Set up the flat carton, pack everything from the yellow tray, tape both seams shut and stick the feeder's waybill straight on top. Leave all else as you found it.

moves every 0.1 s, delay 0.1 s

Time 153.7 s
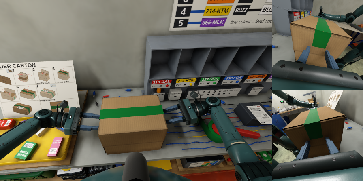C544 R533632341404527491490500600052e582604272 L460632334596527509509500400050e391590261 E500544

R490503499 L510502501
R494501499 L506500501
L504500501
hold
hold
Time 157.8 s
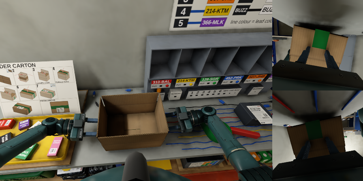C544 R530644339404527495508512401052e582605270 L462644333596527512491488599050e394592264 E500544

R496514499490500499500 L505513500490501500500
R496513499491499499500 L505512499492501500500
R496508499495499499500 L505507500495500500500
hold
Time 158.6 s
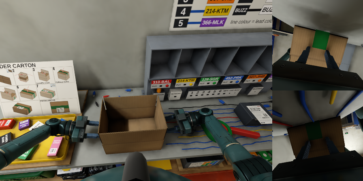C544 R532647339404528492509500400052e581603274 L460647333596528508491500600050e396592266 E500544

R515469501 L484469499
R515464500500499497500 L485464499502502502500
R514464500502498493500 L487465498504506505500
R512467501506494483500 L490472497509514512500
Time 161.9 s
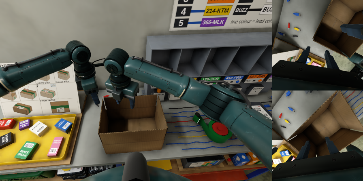C544 R490608340505599510591500459052e556568308 L458608349506600502535500406050e400557296 E500544

B501513506
B501517508
B501521510
B501524511
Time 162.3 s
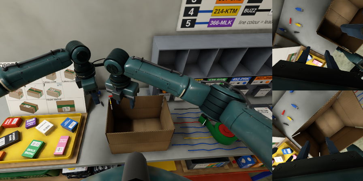C544 R490608340505599510591500459052e556568308 L458608349506600502535500406050e400557297 E500544

B501527513
B501530514
R500500500 B501532516
B501534517
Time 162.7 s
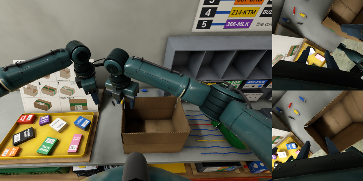C544 R490608340505599510591500459052e556568308 L458608349506600502535500406050e400557296 E500544

B502536518
B502538518
B502539518
B501539519
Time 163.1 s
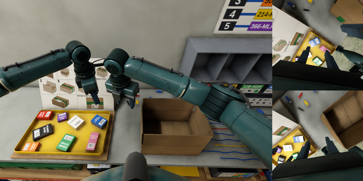C544 R490608340505599510591500459052e556568307 L458608349506600502535500406050e400557296 E500544

L500500500 B501539519
B501539520
B502539519
B502539519
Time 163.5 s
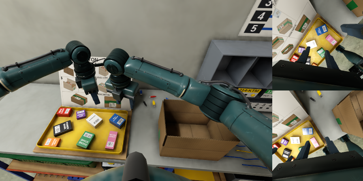C544 R490608340505599510591500459052e559568307 L458608349506600502535500406050e403557297 E500544

B502538518
B501536517
B501533516
B501531515
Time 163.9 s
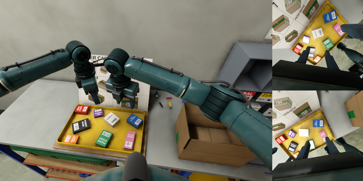C544 R490608340505599510591499459052e557568308 L458608349506600502535500406050e401557297 E500544

B502528514
B501526513
B501523511
B501519509
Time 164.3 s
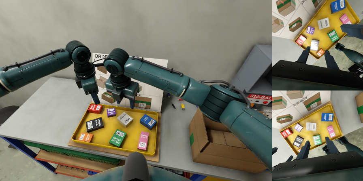C544 R490608340505599510591500459052e557568307 L458608349506600502535500406050e401557296 E500544

B501515507
B501512506
B500508504
B500504502
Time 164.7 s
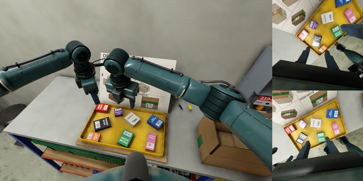C544 R490608340505599510591500459052e557568307 L458608349506600502535500406050e401557297 E500544

hold
hold
hold
hold
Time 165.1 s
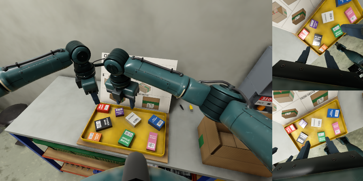C544 R490608340505599510591500459052e556568307 L458608349506600502535500406050e400557296 E500544

R498522487496500502523 L498524499499500502528
R497545474493500503500 L497547499499500504500
R498558472494501503500 L498560498
R498557478 L499558499
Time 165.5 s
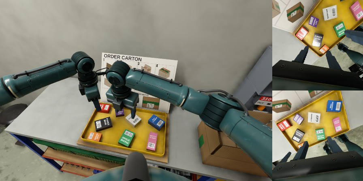C544 R489623332502600504591500459073e558577303 L457624349502600501535500406069e403563296 E500544

R499559485503501499500e501524486 L499558499501500498500
R500556492507500497500 L500553500502500496500
R500536497506500497500 L500534499
L501512500501501498500
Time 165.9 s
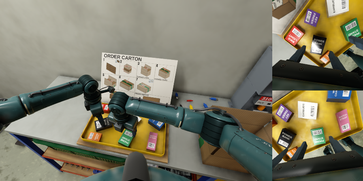C544 R489644328505599509591499458075e558585298 L457644348506600502535500406078e405572293 E500544

hold
L500499500500500500500
hold
R500500500
R501506500 L499506499500499500500
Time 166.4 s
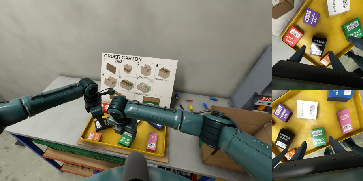C544 R489645328505599510591500458075e558586298 L457644348506600502534500406078e405572293 E500544

R501518500500502500500 L499517499500498500500e503504499
R501524501500503500500 L499524498e505507499
R500522501 L499522499e506508499
R500519500 L500520500e506508499
